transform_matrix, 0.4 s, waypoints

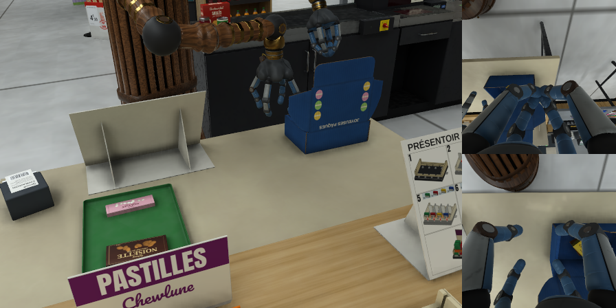R 556 55 139, 1 1 -100, 94 34 1, 98, tips 0 -58 179, 58 0 179, -1 59 179, -58 0 179. L 518 437 239, 41 -16 -90, -25 92 -28, 4, tips 0 15 175, 7 4 174, 0 -8 174, -7 3 175. Base. Camera 1477 -1027 735, -64 59 -49, 70 72 -5
right matrix: -0.336 0.942 0.011 0.556 0.942 0.336 0.009 0.055 0.004 0.013 -1.000 0.139; gripper: 0.098; thumb: 0.000 -0.058 0.179; index: 0.058 0.000 0.179; middle: -0.001 0.059 0.179; ring: -0.058 0.000 0.179
left matrix: -0.876 -0.255 0.409 0.518 -0.345 0.925 -0.162 0.437 -0.337 -0.283 -0.898 0.239; gripper: 0.004; thumb: 0.000 0.015 0.175; index: 0.007 0.004 0.174; middle: 0.000 -0.008 0.174; ring: -0.007 0.003 0.175
base: 0.000 0.000 0.000

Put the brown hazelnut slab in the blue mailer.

right matrix: -0.336 0.942 -0.003 0.534 0.942 0.336 0.000 -0.019 0.001 -0.003 -1.000 0.148; gripper: 0.116; thumb: 0.000 -0.068 0.179; index: 0.068 0.000 0.179; middle: 0.000 0.068 0.179; ring: -0.068 0.000 0.179
left matrix: -0.876 -0.255 0.408 0.519 -0.344 0.925 -0.160 0.437 -0.337 -0.281 -0.899 0.239; gripper: 0.011; thumb: 0.000 0.018 0.177; index: 0.011 0.003 0.177; middle: -0.001 -0.012 0.177; ring: -0.011 0.004 0.176
